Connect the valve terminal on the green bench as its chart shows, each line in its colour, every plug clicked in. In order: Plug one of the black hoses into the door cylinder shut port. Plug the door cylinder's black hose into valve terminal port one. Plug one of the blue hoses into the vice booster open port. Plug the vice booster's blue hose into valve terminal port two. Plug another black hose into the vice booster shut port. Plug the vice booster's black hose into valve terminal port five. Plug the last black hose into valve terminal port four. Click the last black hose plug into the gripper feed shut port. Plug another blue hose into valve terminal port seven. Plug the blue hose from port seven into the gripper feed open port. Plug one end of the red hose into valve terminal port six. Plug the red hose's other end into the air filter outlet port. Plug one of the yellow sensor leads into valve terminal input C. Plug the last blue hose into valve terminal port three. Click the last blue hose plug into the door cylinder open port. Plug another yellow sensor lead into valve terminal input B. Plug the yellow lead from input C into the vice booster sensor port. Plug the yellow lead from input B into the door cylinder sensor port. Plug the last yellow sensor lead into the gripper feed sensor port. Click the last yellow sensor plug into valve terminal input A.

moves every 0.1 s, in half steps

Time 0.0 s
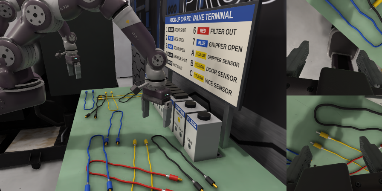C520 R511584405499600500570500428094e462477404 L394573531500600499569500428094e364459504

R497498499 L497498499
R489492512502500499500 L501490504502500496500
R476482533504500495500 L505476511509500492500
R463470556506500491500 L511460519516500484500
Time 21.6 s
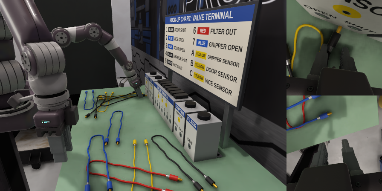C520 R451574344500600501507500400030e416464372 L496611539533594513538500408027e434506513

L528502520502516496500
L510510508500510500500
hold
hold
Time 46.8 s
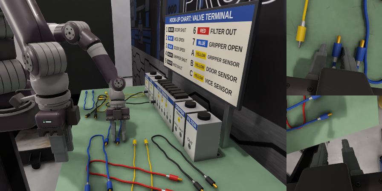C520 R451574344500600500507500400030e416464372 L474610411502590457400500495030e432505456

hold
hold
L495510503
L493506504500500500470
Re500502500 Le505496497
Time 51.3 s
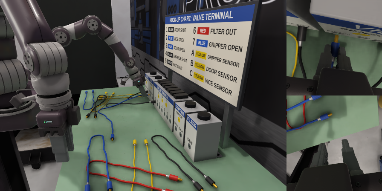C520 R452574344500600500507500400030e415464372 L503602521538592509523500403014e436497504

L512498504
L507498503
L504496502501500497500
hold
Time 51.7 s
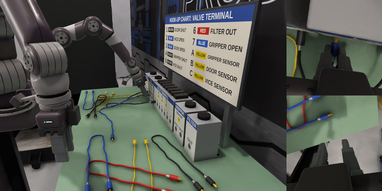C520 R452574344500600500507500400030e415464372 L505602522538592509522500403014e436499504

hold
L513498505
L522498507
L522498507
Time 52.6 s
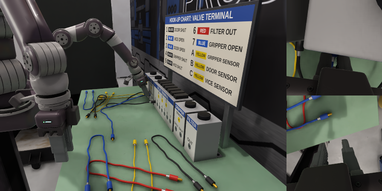C520 R451574344500600500507500400030e415464372 L507602522537592509522500402014e437501504

L494496502
L496496501
L498496501500500500514
L498496501500500500513
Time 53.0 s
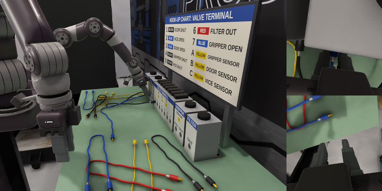C520 R452574344500600500507500400030e415464372 L507602522539592509522500402028e437500504

L498496501
hold
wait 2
L483478497500502500500
L469454490500506500503
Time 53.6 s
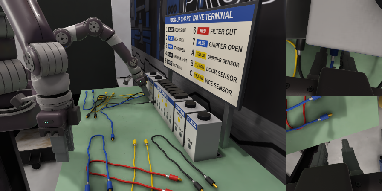C520 R452574344500600500507500400030e415464372 L507602522539592509522500402027e436498504

L458440466500516500500
L453436440500528500500
L455446415501536502500
L459460400499542503530
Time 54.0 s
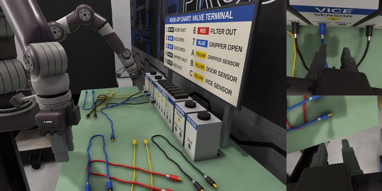C520 R452574344500600500507500400030e415464372 L498588510540591503504501400030e428485498

L462472393499546503500
L462476390499548503500
L462484390498548501500
L461490389498548501500
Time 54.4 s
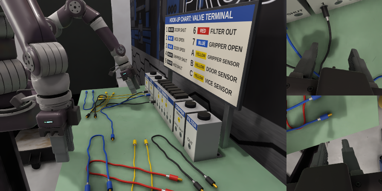C520 R452574344500600500507500400030e415464372 L490584488538592490471501404060e422478489

L460494387498548501500
L460498387498548501500
L461504389498548501500
Re500502500 L460510390499548503500e501502456
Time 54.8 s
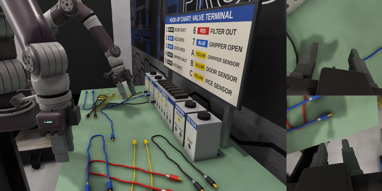C520 R452574344500600500507500400030e415464372 L482584464532592478441501420060e419477481

L458516391498548501500e504506456
L459524393498548501500
L460530394498546501500
L464530399498544501500
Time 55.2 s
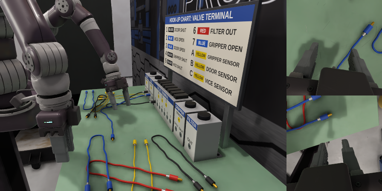C520 R452574344500600500507500400030e415465373 L475589441522592469417501444060e421480471

L470526419498536501500
L478518445497526499500
L485510471
L493500490499504498500
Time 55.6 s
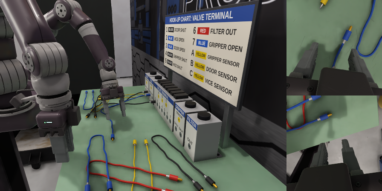C520 R452574344500600500507500400030e415465373 L470593428516592465408501460060e422484464

L497498499
L498498501
hold
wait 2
L499498503
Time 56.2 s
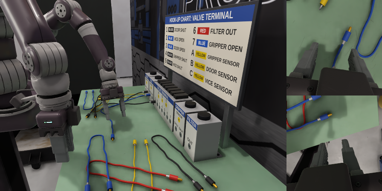C520 R452574344500600500507500400030e415465373 L470593428516592465408501461060e422484464

hold
hold
hold
L494510492500510500470
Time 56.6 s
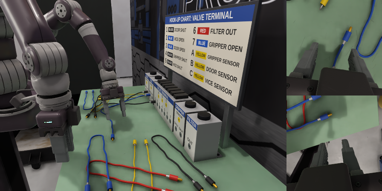C520 R452574344500600500507500400030e415465373 L470593428516592464408501461060e422484464

L489524481498518501500
L487538470498526501500
L487546463497532499500
L489554469496526498500
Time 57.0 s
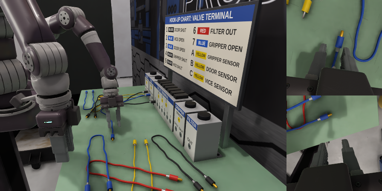C520 R452574344500600500507500400030e415465373 L468602421508592461402500481030e426491461

L492556477494516499500
L495544489497508499500
L498526497
L498512501499500498500
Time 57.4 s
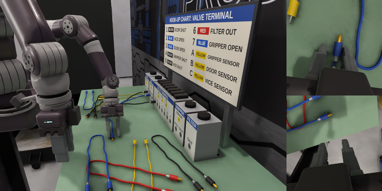C520 R452574344500600500507500400030e415465373 L468610419506591459401500486031e429499459

L498510501
hold
hold
hold
hold
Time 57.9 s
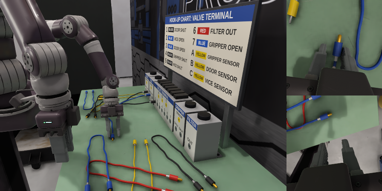C520 R452574344500600500507500400030e415465373 L468610419506591459401500486031e429500459

L496508501
L493506500499500498469
hold
L501506502
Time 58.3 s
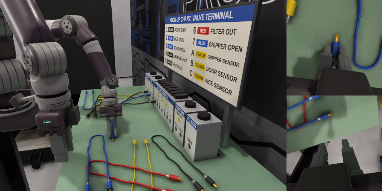C520 R451574344500600500507500400030e415465373 L466610419506591458401500486014e429499459

hold
L501502502
L501482502502496499500
L502456503502494499500
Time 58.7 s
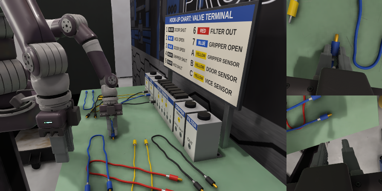C520 R452574344500600500507500400030e415465373 L467608419507591459401501484014e428498459

L505426511500486500500
L514410524500476500500
L526414545500464500500
L538426564501452502500
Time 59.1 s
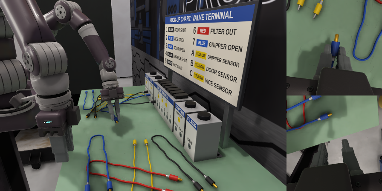C520 R452574344500600500507500400030e415465373 L471591426515591461406501465014e422486463

L548442579501442502500
L552456588503436501500
L553470592502434499500
L553480592502434499500
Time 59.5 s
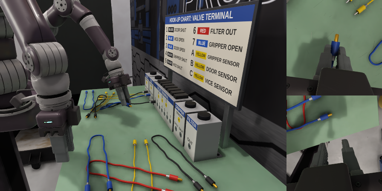C520 R452574344500600500507500400030e415465373 L482583444530591472432500427014e420478471

L554492594502434499500
L554500594501432502500
L552512595500432500500
L549522595500432500500
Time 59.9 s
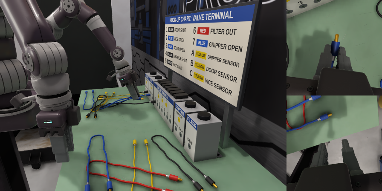C520 R452574344500600500507500400030e415465373 L494584463538592489473500404014e424479476

L548532593500436500500
L548544589502440499500
L547558574502448499500
L549564559502458499500
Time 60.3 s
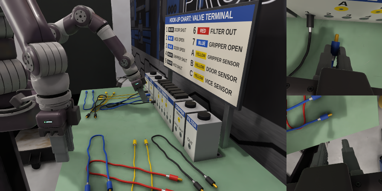C520 R452574344500600500507500400030e415465373 L504595479538593505513500401014e433489480

L541556535502474499500
L527542518501486497500
L513522508
hold
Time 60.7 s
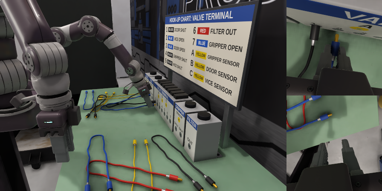C520 R452574344500600500507500400030e415465373 L509603483538592509522501403014e439499480

L497500502500500500500
hold
hold
L501496502
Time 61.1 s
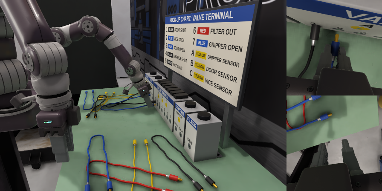C520 R452574344500600500507500400030e415465373 L509603483537592509522501403014e439499481

L505496504
L508496504
L511496505
L512498504
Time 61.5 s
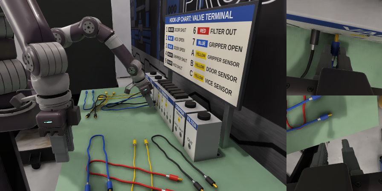C520 R452574344500600500507500400030e415465373 L512602483537592509522501403014e440500481

L512498504
L508498504
hold
hold
